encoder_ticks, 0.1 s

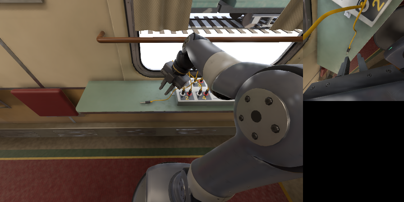R joints -2 9 91 23 77 39, 425 94 123, 6 38 -93, -66 -68 -32, 26. Torso joints 299. Base. Head 0 50. Camera 18 154 521, 65 0 -76, 0 -100 0
2030,2149,3088,2305,2919,2492,26,299,0,0,2048,2048,2612

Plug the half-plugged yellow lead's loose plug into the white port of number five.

2047,2181,3074,2365,2946,2539,25,299,0,0,2048,2048,2612
